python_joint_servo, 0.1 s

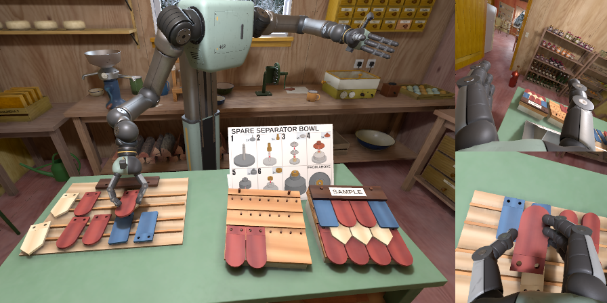R joints -32 9 58 113 -48 -44 124, 274 -623 108, 49 -38 -79, -44 -89 16, 42, tips 0 -32 145, 23 27 146, 0 27 146, -23 37 147. L joints 51 85 -54 123 -2 -4 -166, 626 264 542, 84 -54 -7, -50 -81 30, 126, tips 0 76 145, 23 -74 147, 0 -74 147, -23 -74 147. Torso joints 897. Base. Camera 902 -771 654, -60 59 -54, 70 72 0
right.servo_j([-0.566, 0.150, 1.006, 1.965, -0.837, -0.766, 2.163])
right.gripper.move(0.042)
right.move_thumb(0.000, -0.032, 0.145)
right.move_index(0.023, 0.027, 0.146)
right.move_middle(0.000, 0.027, 0.146)
right.move_ring(-0.023, 0.037, 0.147)
left.servo_j([0.888, 1.488, -0.948, 2.148, -0.043, -0.078, -2.905])
left.gripper.move(0.126)
left.move_thumb(0.000, 0.076, 0.145)
left.move_index(0.023, -0.074, 0.147)
left.move_middle(0.000, -0.074, 0.147)
left.move_ring(-0.023, -0.074, 0.147)
torso.move(0.897)
base.move(0.000, 0.000, 0.000)

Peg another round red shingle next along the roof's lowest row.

right.servo_j([-0.463, 0.177, 0.922, 1.965, -0.800, -0.882, 2.186])
right.gripper.move(0.039)
right.move_thumb(0.000, -0.029, 0.145)
right.move_index(0.023, 0.028, 0.146)
right.move_middle(0.000, 0.028, 0.146)
right.move_ring(-0.023, 0.028, 0.146)
left.servo_j([0.887, 1.488, -0.948, 2.148, -0.043, -0.077, -2.905])
